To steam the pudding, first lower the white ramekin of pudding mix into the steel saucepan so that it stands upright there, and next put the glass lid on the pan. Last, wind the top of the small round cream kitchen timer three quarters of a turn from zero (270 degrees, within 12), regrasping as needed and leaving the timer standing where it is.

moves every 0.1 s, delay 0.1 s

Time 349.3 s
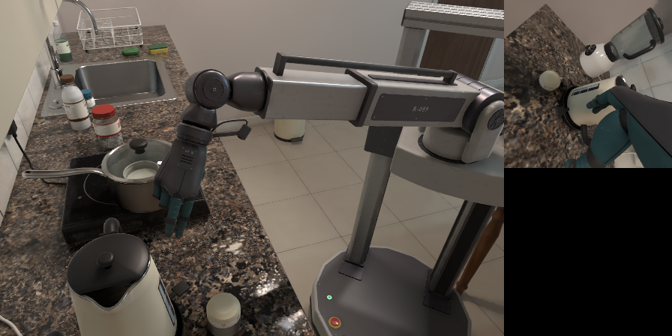C536 R468619372474596508494507400087t515496622i524598621m506599623r491531578l481532571e501572408

R526517456497486487500
R526518456497487487500
R525520457497488488500
R521526464498491491500
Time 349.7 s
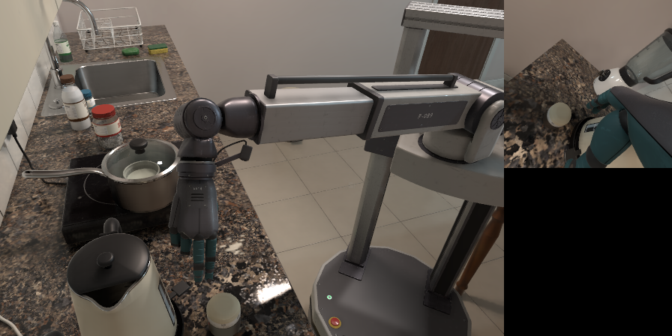C536 R481626353492600502515503401087t515496622i524598621m506599623r491531578l481532571e498578394

R516530473498493493500
R509528484
R503522494
R501513499
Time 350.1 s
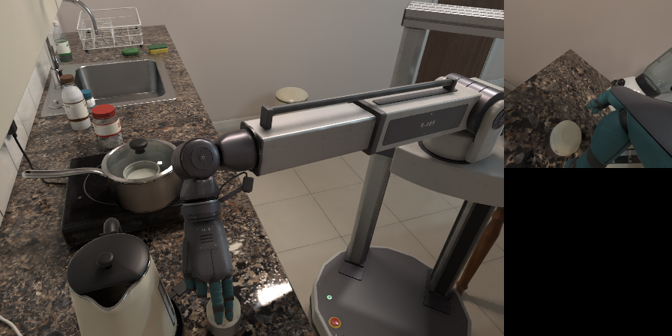C536 R487638344500600500524500403087t515496622i524598621m506599623r491531578l481532571e497588384

hold
hold
hold
R501508500t500503500i500497501m500497500
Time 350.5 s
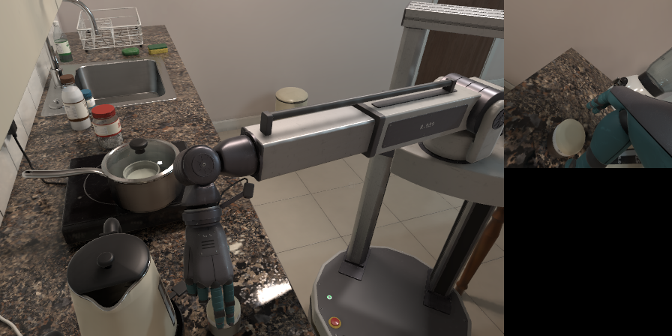C536 R487640344500600500523500403087t515496622i524598621m506599623r491531578l481532571e498591384

R502516502t500505500i500495501m500496500
R502520502m500496500
R502519501t500504500i500497501m500496500
R501515500t500510500i500496501m500494500r500500499l501500499
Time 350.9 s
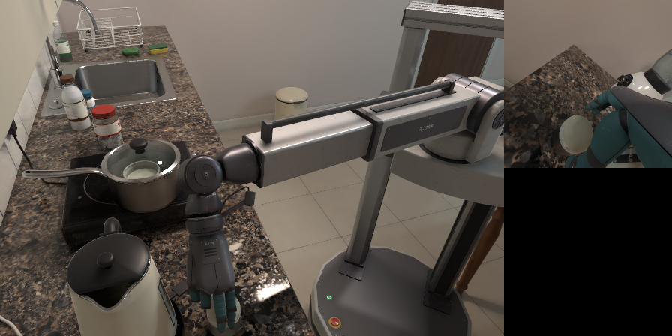C536 R488646345500600500523500403079t515500622i524593622m506595623r491531578l481532571e498596385

R500511500t500502500i500499500m500498500r499500500l501501500
Rr499500500
Rr500500501
R500500499
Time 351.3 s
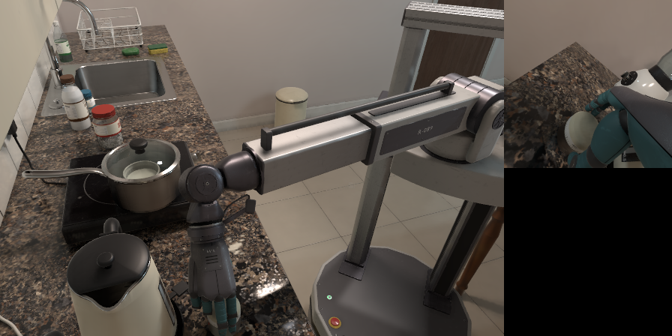C536 R488650345500600500523500403073t515504622i524592622m506592623r491531578l482532570e498600385

hold
Rt500501500i500492501m500499500r500500499
Rt500505500i500489501m500495500
Rt500508500i500487501m500492500
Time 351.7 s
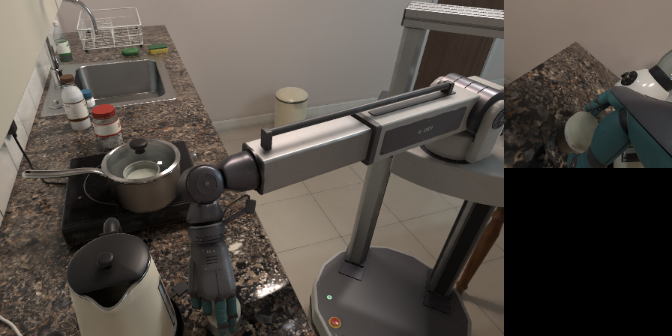C536 R488650345500600500523500403072t515503622i524588623m506592623r491531579l482533570e498600385

Rt500511500i500494500m500489500
Rt500509500i500501500m500489500
Rt500503500i500498500m500498500
Rt501519497i499487499m500492498r500499496l501499498
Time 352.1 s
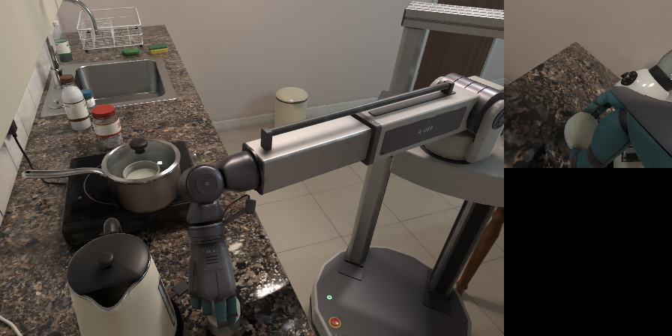C536 R488650345500600500523500403057t515510622i524583623m506582623r491532578l482533570e498600385

Rt503535491i498478497m500483495l501499496
Rt503540488i498476496m500480494r500499496l502499496
R500503500t504541488i497473495m500478494r500499496l502499496
R500507500t504543485i497473495m499477493r500499496l502500496
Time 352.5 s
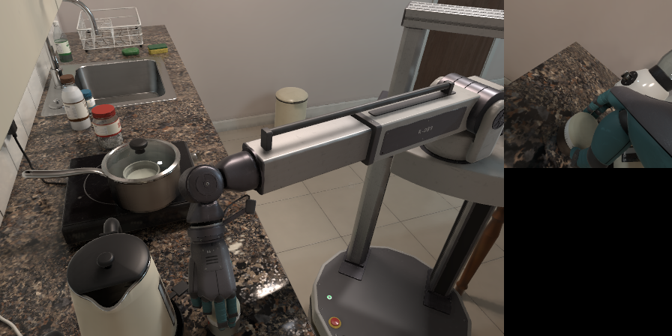C536 R488650345500600500523500403054t515511622i524580623m506581623r491531575l483531566e499600385

R500508499r500499496l501499496
R500510499500501499500i498472495r500499496l501499496
R499510499500506499500r500499496l500499496
R499510499500514499500t505543484i498473495r500499496
